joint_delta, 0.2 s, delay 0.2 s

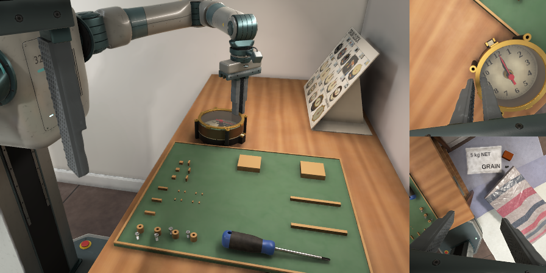R joints 150 71 -116 105 -63 115 -109, 428 -486 347, 0 0 -100, -58 -81 0, 92. L joints 95 57 -93 118 -87 90 16, 526 304 75, 0 1 -100, -70 -71 0, 13. Torso joints 619. Base. Camera 626 -665 508, -19 86 -48, 98 21 0

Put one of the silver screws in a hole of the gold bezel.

L513494508501516514502500 B500500500
